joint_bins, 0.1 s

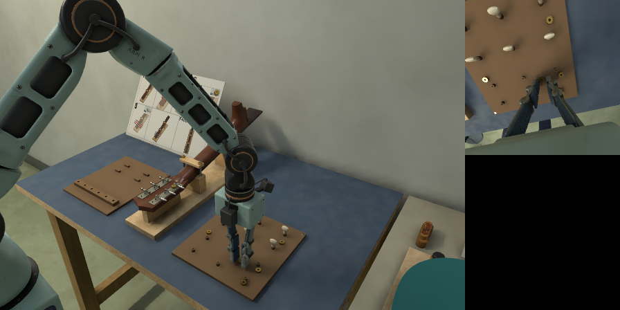R joints 6 41 -20 107 22 36 -45, 474 -176 28, 0 0 -100, 10 -99 0, 19. Torso joints 405. Base. Camera -5 -602 672, 64 59 -50, 67 -74 -2

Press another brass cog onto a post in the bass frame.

128 129 128 128 128 127 128 36 128 128 128 128
